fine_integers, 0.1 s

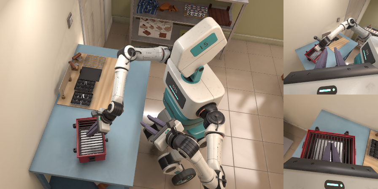R 628 -9 129, 54 -12 -84, -24 -97 -2, 4. L 409 189 443, 20 -85 -49, -91 -35 23, 30. Base. Camera 741 697 1434, -30 -52 -80, -91 40 8
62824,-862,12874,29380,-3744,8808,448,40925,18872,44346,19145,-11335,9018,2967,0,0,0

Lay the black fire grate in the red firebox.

62634,-761,11263,29204,-3654,8935,13,40876,18877,44366,19145,-11337,9021,2967,-1,2,2
